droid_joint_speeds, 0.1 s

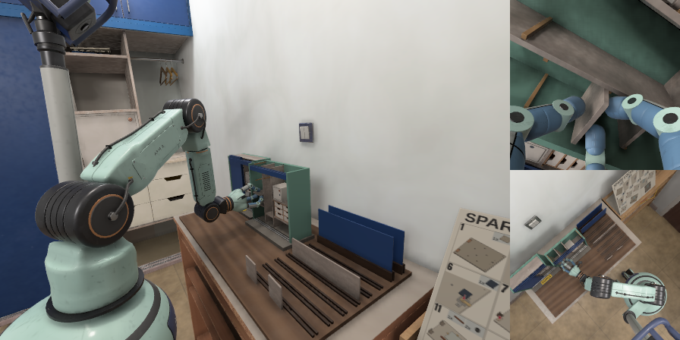R joints -39 53 118 -151 84 -5, 549 311 156, 98 19 -4, -4 0 -100, 21, tips 0 -18 146, 16 10 146, -16 9 146. Torso joints 319. Base. Camera 68 -535 476, 48 85 -21, 86 -50 -8

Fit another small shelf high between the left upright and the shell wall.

[-0.09, -0.02, 0.11, 0.08, 0.09, 0.03, 0.86, 0.000, 0.000, 0.000, 0.000, 0.000, 0.000, 0.000, 0.000, 0.000, 0.000, 0.000, 0.000, 0.00]
